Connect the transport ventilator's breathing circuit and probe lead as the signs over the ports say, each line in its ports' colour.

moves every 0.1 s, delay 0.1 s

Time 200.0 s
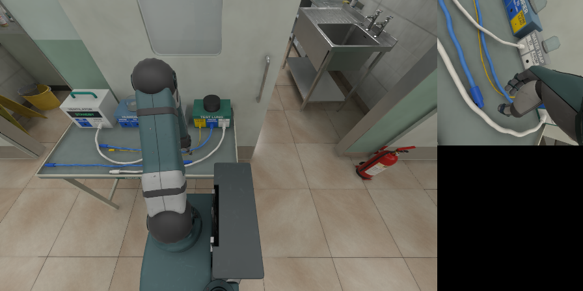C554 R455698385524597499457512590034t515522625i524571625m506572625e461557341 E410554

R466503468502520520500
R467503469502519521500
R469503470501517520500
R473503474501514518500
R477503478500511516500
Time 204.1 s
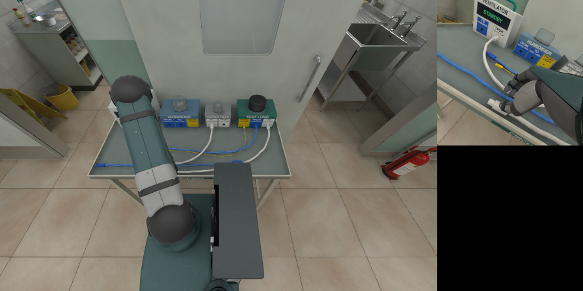C554 R426706364470595503498497600024t516529624i524568625m506567624e441570345 E410554

R496513501t499494501i501501500m500502501
R499509500i500502501
R501507500
R503508499500501500500
R505506500500502500500t500498501
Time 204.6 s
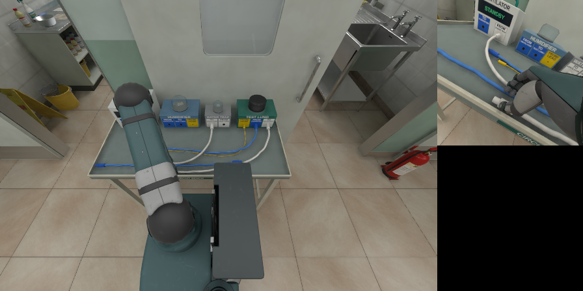C554 R424712364468595503499496600024t516528624i524567626m506567625e438577349 E410554

R508504502500503500500t498498501
R510504503500503500500t496499501
R511505503500503500500
R508503502t496500500
R506503501500501500500t499501500
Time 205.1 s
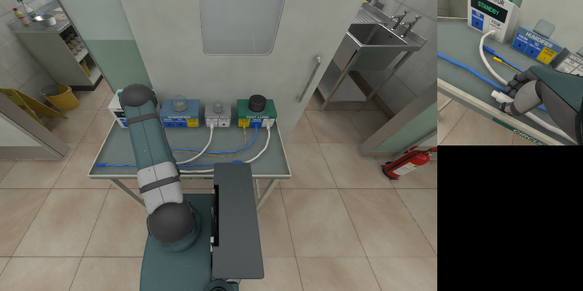C554 R428714365468595505503496600026t515526625i524567626m507566625e441580350 E410554

R501504501t501501500
R498504501
R496505501499499500500m499502502
R495506500
R496507500499499500500
